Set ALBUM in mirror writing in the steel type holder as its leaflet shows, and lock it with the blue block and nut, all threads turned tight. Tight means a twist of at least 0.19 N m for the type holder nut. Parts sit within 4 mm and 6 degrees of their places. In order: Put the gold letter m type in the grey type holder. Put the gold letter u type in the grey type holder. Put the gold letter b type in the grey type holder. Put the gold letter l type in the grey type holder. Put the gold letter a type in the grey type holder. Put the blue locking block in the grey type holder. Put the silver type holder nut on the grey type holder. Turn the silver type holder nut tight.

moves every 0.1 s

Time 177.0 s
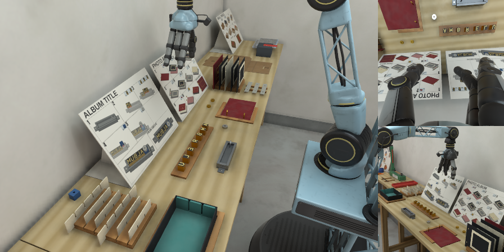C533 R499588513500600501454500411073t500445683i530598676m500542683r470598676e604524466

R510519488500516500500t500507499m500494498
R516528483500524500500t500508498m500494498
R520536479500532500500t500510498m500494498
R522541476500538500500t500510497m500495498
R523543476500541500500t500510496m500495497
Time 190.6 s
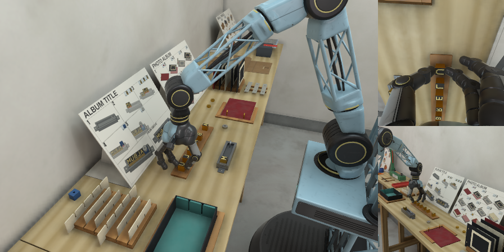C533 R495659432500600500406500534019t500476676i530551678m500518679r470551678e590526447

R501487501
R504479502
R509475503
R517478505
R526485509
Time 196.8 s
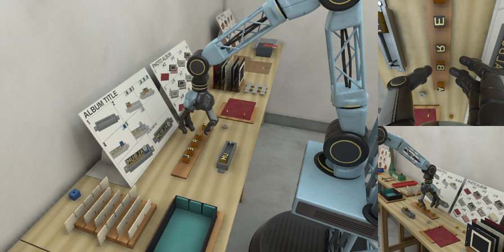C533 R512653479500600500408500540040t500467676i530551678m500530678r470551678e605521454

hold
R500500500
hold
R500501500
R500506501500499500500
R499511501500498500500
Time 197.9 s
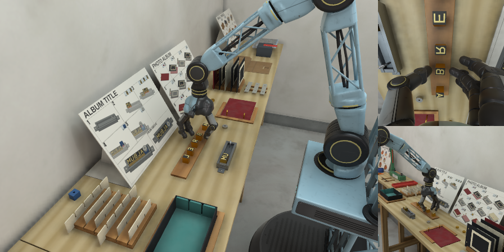C533 R512659480500600500408500538040t500467676i530551678m500530678r470551678e602522456

hold
Rt500510500m500492501
hold
Rm500492501
Rm500491499
Rt500503500
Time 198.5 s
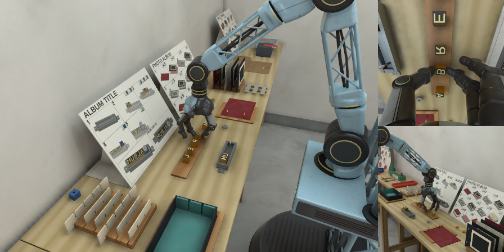C533 R512659479500600500408500538022t500476676i530551678m500521679r470551678e602522455

Rt500503500m500493499
Rt500505500m500491498
Rt500506500m500489498
Rt500507499m500488497
Rm500486496
Rt500507497m500485494
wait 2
R500495500
R500488499
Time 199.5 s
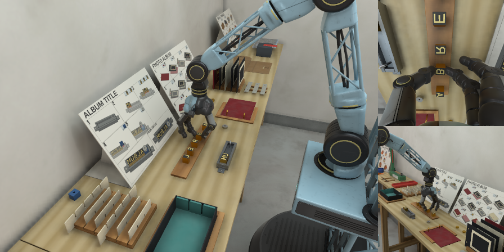C533 R512658479500600500408500539019t500476676i530551678m500518679r470551678e602522455

R502479497
R505476494
R510478489500499500500
R515484483
R522492475500499500500
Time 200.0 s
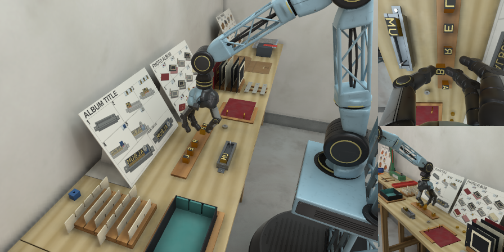C533 R516649475500600500407500538019t500476676i530551678m500518679r470551678e611519450

R527497468500498500500
R532499463
R533499462500498499500
R531500466500498499500
R526502471499498499500
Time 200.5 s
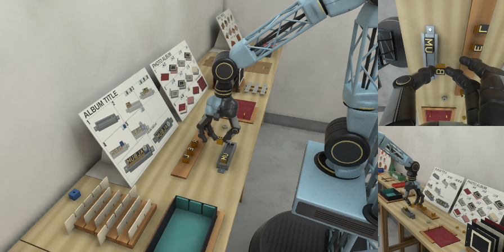C533 R533648456500600501406499534019t500476676i530551678m500518679r470551678e627516441

R519508479
R512514486
R506515493
R502511497
hold
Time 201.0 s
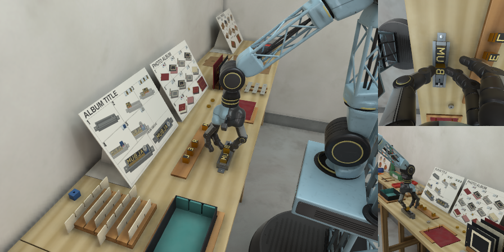C533 R538654451501600500406500534019t500476676i530551678m500518679r470551678e629516439

R500502500
hold
hold
hold
R500500499
R499501498
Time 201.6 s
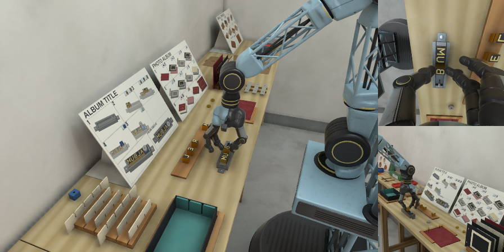C533 R538655450501600500406501534019t500476676i530551678m500518679r470551678e629516440

R499503497500499500500
R499504497
R500504498
R500504499
R500504499
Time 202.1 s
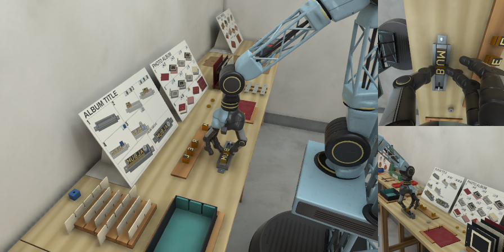C533 R537657449500600500406500533019t500476676i530551678m500518679r470551678e627516440

R500504499
R500503500
R500503500
R500502500
hold
R500500500t500502499m500497499
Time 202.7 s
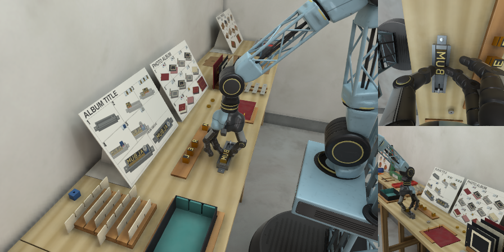C533 R537658449500600500406500533019t500476676i530551678m500518679r470551678e626516440

Rt500503499m500496498
Rt500505498m500494497
Rt500507497m500492496
Rt500508497m500490496
R500499500t500509496m500488495
Rt500491498m500507498
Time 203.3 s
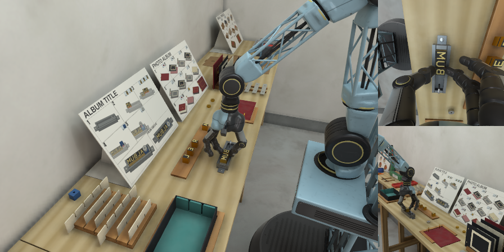C533 R537658449501600500406501533019t500476676i530551678m500519678r470551678e626516441

Rt500487498
Rt500486498
Rt500488500m500510501
Rt500497502m500506502
Rt500502502
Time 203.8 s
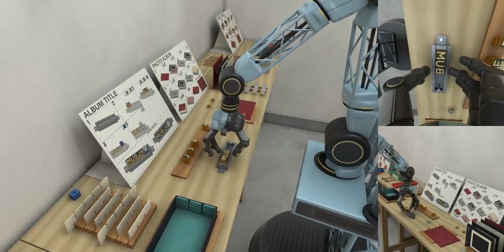C533 R537658449500600500406501533044t500462674i530551678m500530677r470551678e626516440

Rt500505502
hold
hold
hold
R500495500
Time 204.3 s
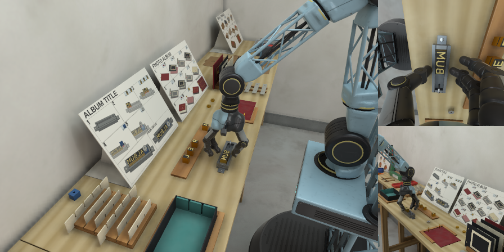C533 R537658449501600500406501533041t500467676i530551678m500531678r470551678e626516440

R499489500
R496482499
R490480499
R483483497
R476489496
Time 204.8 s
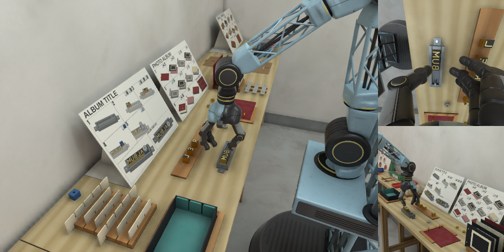C533 R532649448500600500406500533041t500467676i530551678m500531678r470551678e628516440

R467495495
R459499494
R453501493500501501500
R451501492
R455502493
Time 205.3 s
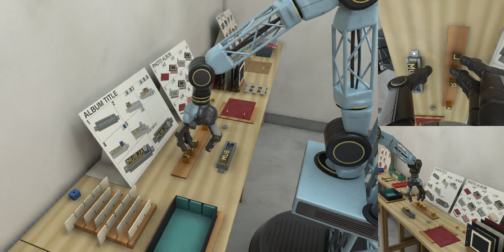C533 R510649445500600500406500534041t500467676i530551678m500531678r470551678e610519445

R462504494
R474508496
R484511498
R493510499
R498506499
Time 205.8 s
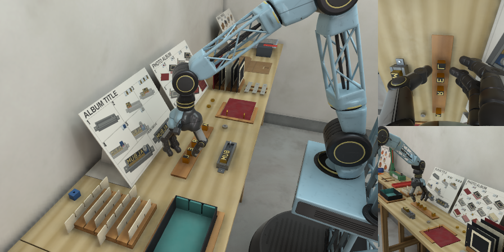C533 R500653443500600500406500534041t500467676i530551678m500531678r470551678e598523448

hold
R500501500
hold
hold
R500503501
R499507502
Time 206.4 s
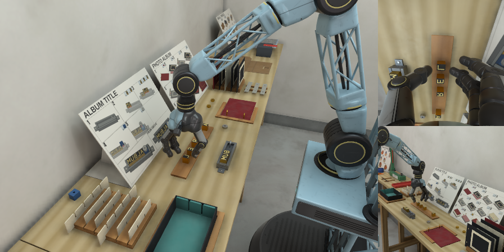C533 R499654443499600500406500534041t500467676i530551678m500531678r470551678e597523448

R499511502501501500500
R499512501
R500510500500501500500
R500507500
R500504500
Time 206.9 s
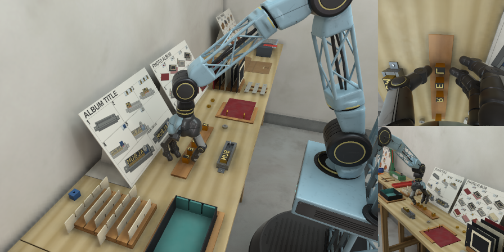C533 R499659443500600500406500535041t500467676i530551678m500531678r470551678e594524448

hold
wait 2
Rt500510500m500491501
hold
Rm500491500
Rm500491499
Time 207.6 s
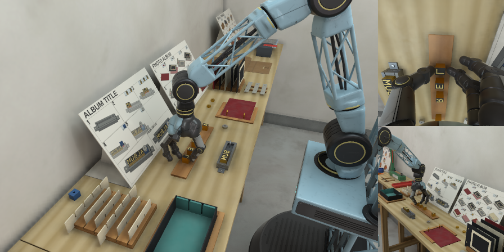C533 R499659443500600500406500535025t500475676i530551678m500523679r470551678e594525448

Rt500503500
Rt500503500m500494499
Rt500505499m500491498
Rt500506498m500488496
Rt500507497m500486495
Rm500485494
Rt500508496m500485494
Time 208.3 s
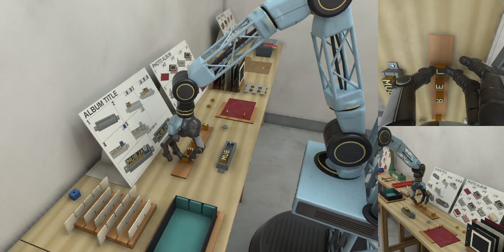C533 R499659443500600500406500535019t500476676i530551678m500519679r470551678e594525448

hold
R501499500
R501493500
R501487500
R504479501
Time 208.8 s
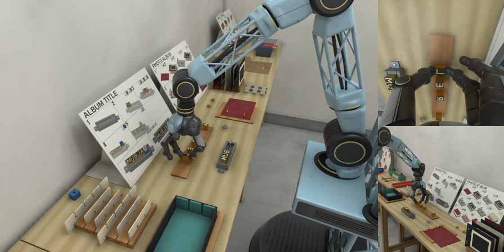C533 R499657443500600500406500535019t500476675i530551678m500518679r470551678e595524448

R508475503
R517477505
R525485507
R536493510
R544497514
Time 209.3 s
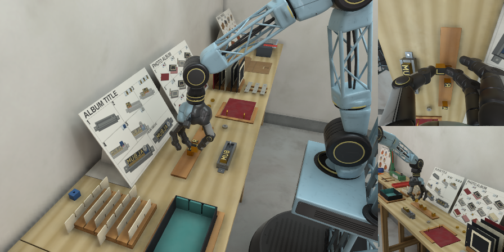C533 R510648446499600500406499535019t500476675i530551678m500518679r470551678e609520445

R550499515500499500500
R551499515
R548500513
R541502512
R530508509
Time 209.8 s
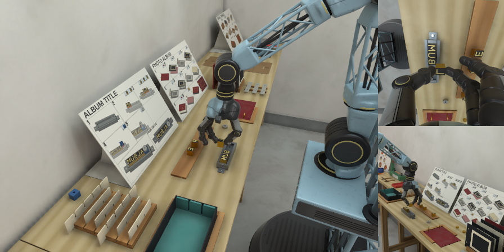C533 R534649454499600500406499534019t500476675i530551678m500518679r470551678e630516439

R520514506
R510515504
R504511502500499499500
R500505500
hold
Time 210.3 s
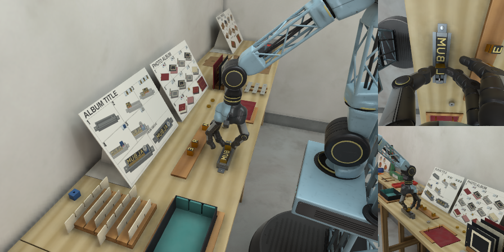C533 R539654456500600500406500534019t500476675i530551678m500518679r470551678e630516439

R500500500
hold
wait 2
R500501499500501500500
R499503498500502500500
R499505498
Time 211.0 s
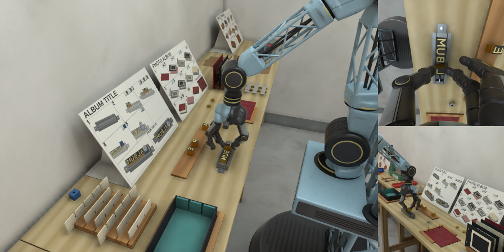C533 R539655455500600500406500535019t500476675i530551678m500518679r470551678e630516440

R499505498
R500504498
R500504499
R500504499
R500504500
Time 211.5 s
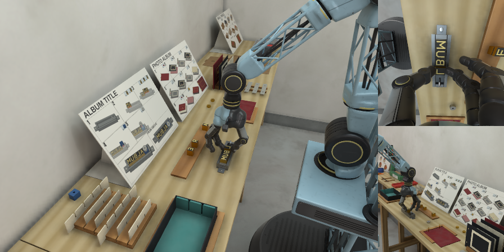C533 R539658454500600500406500535019t500476675i530551678m500518679r470551678e628516440

R500503500
R500503500
Rt500502501m500497499
R500499500t500503502m500496500
Rt500505502m500495500
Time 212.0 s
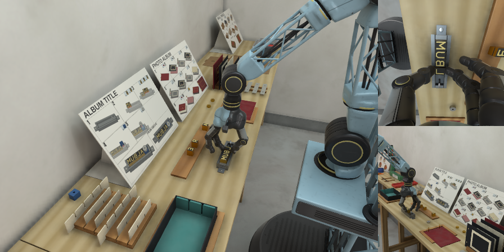C533 R539658454499600500406499535020t500475677i530551678m500518678r470551678e628516440

R500500500t500508500m500493499
Rt500509498m500491497
Rt500511495m500490496
hold
Rt500484499m500510500
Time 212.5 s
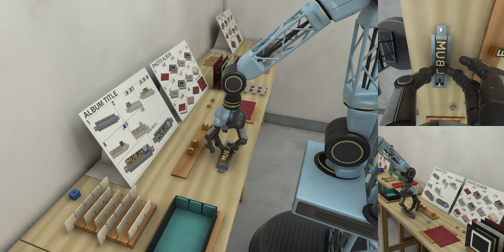C533 R539658454500600500406500535019t500477677i530551678m500519679r470551678e628516440

Rm500509500
Rt500483500m500509500
Rt500488500m500510500
Rt500499500m500505500
Rt500505499m500502499
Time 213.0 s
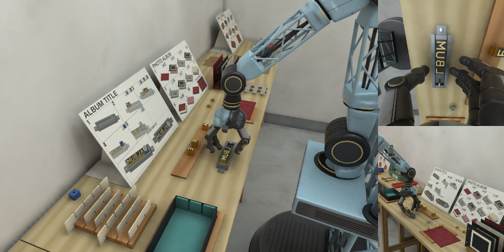C533 R539658454500600500406500535049t500459677i530551678m500531679r470551678e627516440

Rt500507499
hold
Rt500503500
Rt500502500
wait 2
R500494501
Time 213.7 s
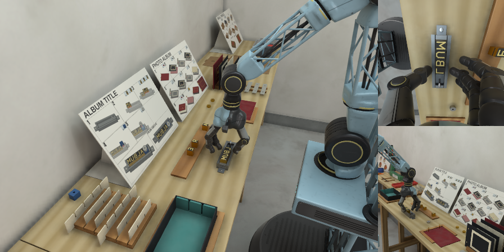C533 R539658454500600500406500535041t500467676i530551678m500531678r470551678e627516440

R500487502
R497480507
R495478513
R490483522
R487491530
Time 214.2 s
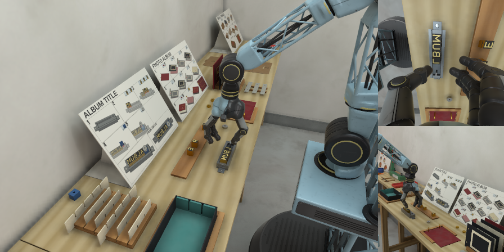C533 R537649460499600500406499535041t500467676i530551678m500531678r470551678e631516440

R482497540
R479499548500499500500
R478500552
R478501553
R479502549
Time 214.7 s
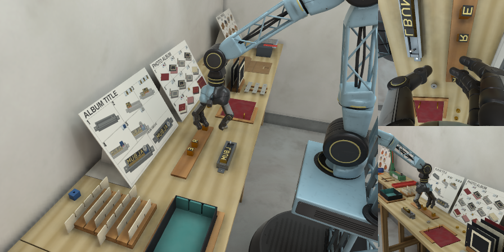C533 R526649483500600499406500534041t500467676i530551678m500531678r470551678e617518449

R481503543501499500500
R486507531
R491511520
R496511510
R499508503
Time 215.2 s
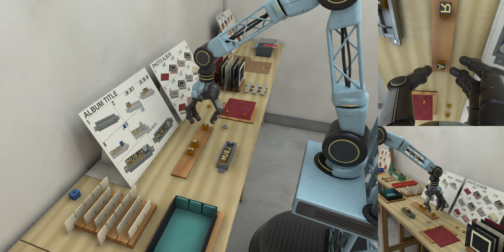C533 R520652498501600500406501533041t500467676i530551678m500531678r470551678e607521457

hold
R500501499
hold
hold
R500506500500501500500
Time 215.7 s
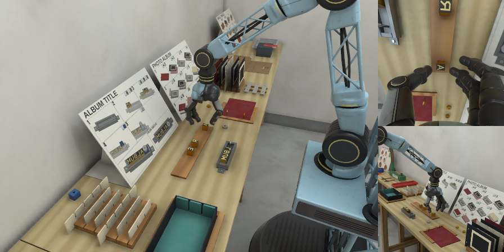C533 R520654498500600500406500534041t500467676i530551678m500531678r470551678e607521457

R500512501
R500514501500501500500
R500512500
hold
R500503500
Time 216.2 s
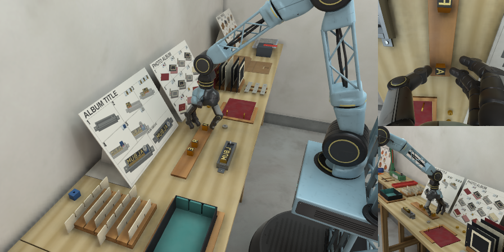C533 R519659498500600500406500535041t500467676i530551678m500531678r470551678e604522459

hold
hold
Rt500511500m500491500
Rm500492501
Rt500509500m500492501
Rm500491500
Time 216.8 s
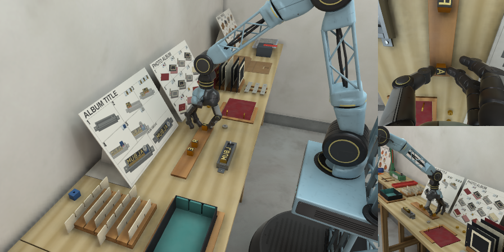C533 R519659498500600500406500535023t500476676i530551678m500523679r470551678e604522459

hold
Rt500502500m500493499
Rt500503499m500490497
Rt500504498m500488496
Rt500506498m500486495
Rt500507497m500485494
Rt500509497m500485494
Rt500510497
R500498500
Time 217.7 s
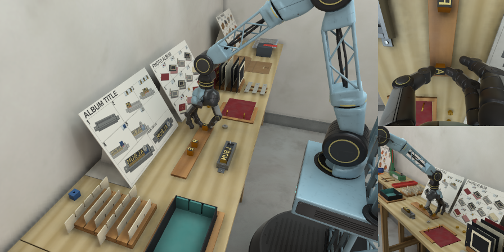C533 R519659498500600500406500535019t500476676i530551678m500518679r470551678e604522459

R500493500
R500487499
R502479496
R505475492
R509478484
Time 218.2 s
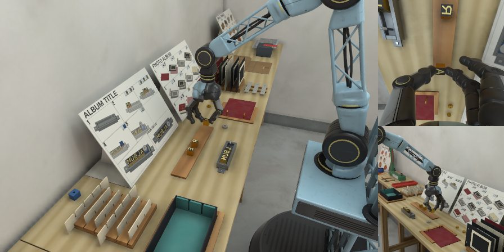C533 R520652497500600500406500535019t500476676i530551678m500518679r470551678e609521456

R513486476
R518493466
R523497459
R527499453
R527500452
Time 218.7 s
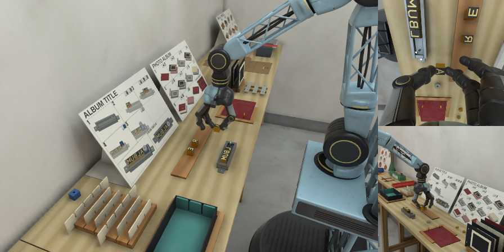C533 R532648476500600501406499535019t500476676i530551678m500518679r470551678e622517446

R525500456499499500500
R521501462
R516508471
R511514480
R505515491
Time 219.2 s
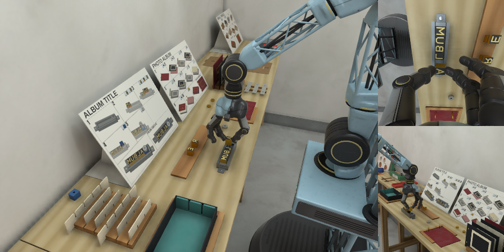C533 R541652461500600500406500534019t500476676i530551678m500518679r470551678e633516439

R502511497
R501506499500500499500
R500503500
hold
R500500500
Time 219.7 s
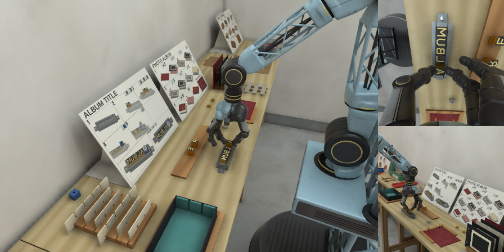C533 R541655460500600500406500534019t500476676i530551678m500518679r470551678e630516440

hold
hold
hold
R500501499
R499503498
R499504497
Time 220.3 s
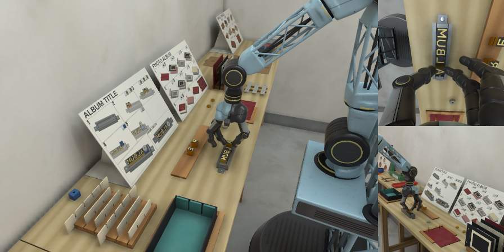C533 R541655460500600500406500534019t500476676i530551678m500518679r470551678e630516440

R499504498
R500504499
R500505499
R500504499
R500503500
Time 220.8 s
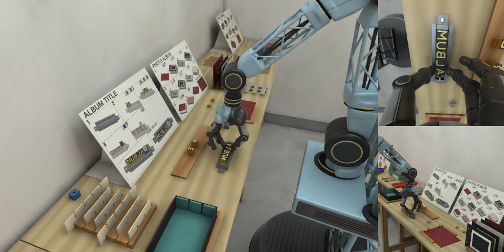C533 R541658459500600500406500534019t500476676i530551678m500518679r470551678e628516441

R500503500
hold
R500502500t500502500m500498500
R500500500t500503500m500497499
Rt500505499m500496499
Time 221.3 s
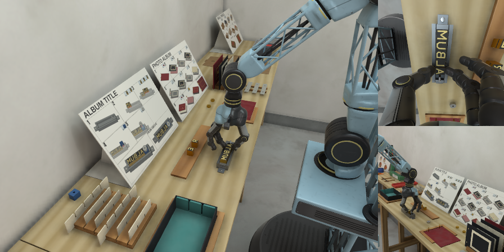C533 R541658459500600500406500534020t500475677i530551678m500518679r470551678e628516441

Rt500507498m500495498
Rt500509497m500493497
Rt500510497m500491497
hold
Rt500485500m500509500
Rt500485499m500507499
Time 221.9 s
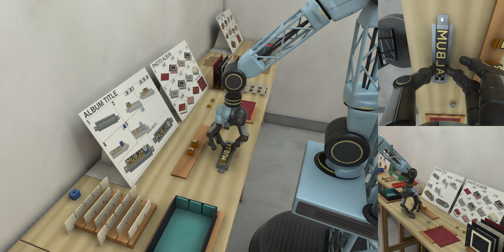C533 R541658459500600500406500534021t500475676i530551678m500520678r470551678e628516441

Rm500507498
Rt500492499m500509499
Rt500500501m500506500
Rt500503500m500504501
Rt500505500
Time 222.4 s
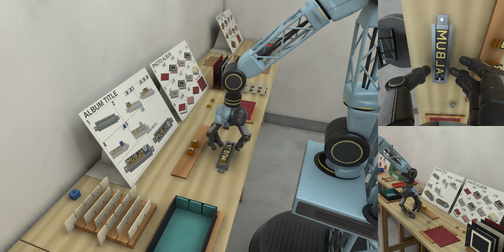C533 R541658459500600500406500534044t500464676i530551678m500531677r470551678e628516441

hold
hold
hold
R500493500
R500484500
